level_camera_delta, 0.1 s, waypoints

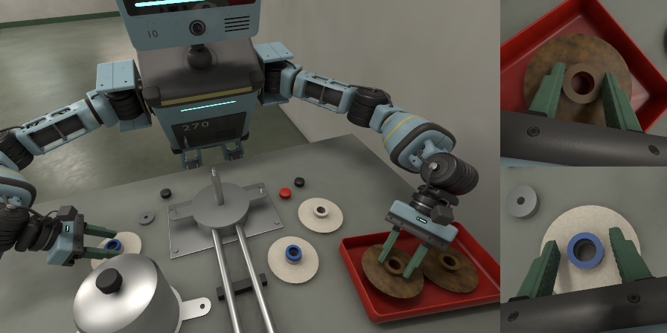R -363 527 339, 58 76 29, 45 0 -89, 53. L 278 509 263, -44 76 -47, -73 0 69, 39. Base. Camera 571, -3 65 76, 100 5 0

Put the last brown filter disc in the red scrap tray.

R500512500500500500500 L500528500500500500491 B500500500
